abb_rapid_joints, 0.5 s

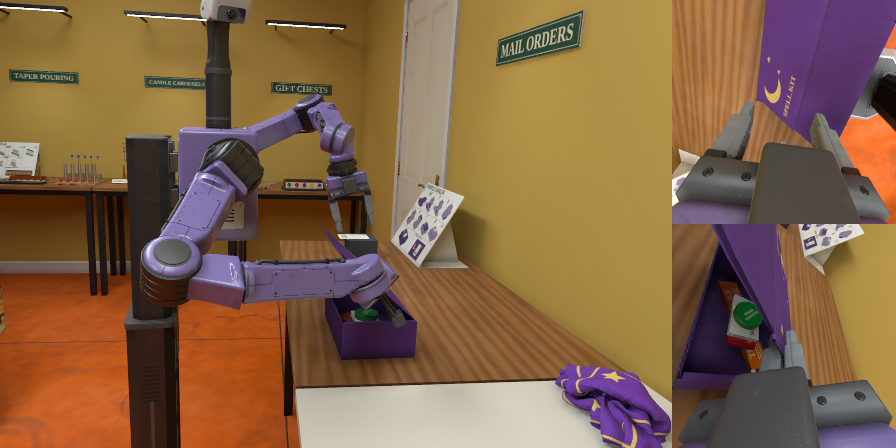R joints 133 131 32 123 -42 -66 -112, 383 -291 951, 44 81 -39, 67 -1 74, 7. L joints 117 0 81 101 -52 -89 30, 370 -125 1066, 23 -7 -97, -97 9 -23, 70. Torso joints 787. Base. Camera 3 -1314 1306, 25 95 -19, 97 -25 4
T_ROB_R: MoveAbsJ [133.1,131.0,32.3,123.3,-42.3,-66.2,-112.0], vmax, fine, tool0;
T_ROB_R: g_MoveTo 7.5;
T_ROB_L: MoveAbsJ [117.2,0.4,81.0,101.5,-52.2,-89.1,29.7], vmax, fine, tool0;
T_ROB_L: g_MoveTo 70.4;
Set_torso [787.0];
Set_base [0.0,0.0,0.0];

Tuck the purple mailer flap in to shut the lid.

T_ROB_R: MoveAbsJ [133.2,131.2,32.3,123.1,-41.8,-66.5,-112.2], vmax, fine, tool0;
T_ROB_R: g_MoveTo 0.0;
T_ROB_L: MoveAbsJ [115.8,-10.5,78.8,93.2,-53.1,-88.5,31.6], vmax, fine, tool0;
Set_torso [786.1];
Set_base [-0.1,0.0,0.0];
